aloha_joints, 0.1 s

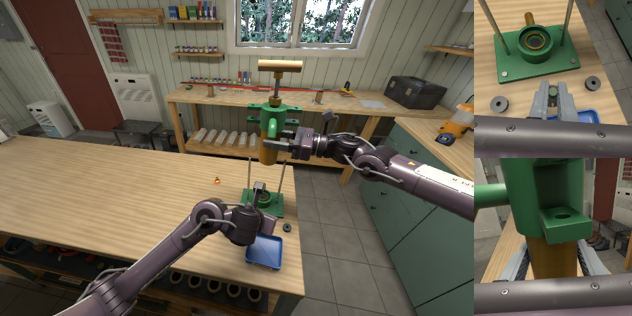R joints 92 46 -100 87 6 37 90, 628 -7 307, 21 98 -5, 98 -22 0, 58. L joints 26 18 -40 117 -56 -76 86, 508 -9 89, 67 -23 -70, -32 -95 0, 11. Torso joints 744. Base. Camera 146 14 589, 79 13 -60, 16 -99 0
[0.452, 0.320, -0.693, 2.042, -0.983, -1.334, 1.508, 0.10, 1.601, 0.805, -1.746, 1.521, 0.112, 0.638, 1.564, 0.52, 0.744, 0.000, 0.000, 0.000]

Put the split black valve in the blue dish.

[0.368, 0.357, -0.736, 2.173, -0.991, -1.351, 1.511, 0.00, 1.599, 0.808, -1.738, 1.525, 0.122, 0.636, 1.570, 0.43, 0.745, 0.000, 0.000, 0.000]
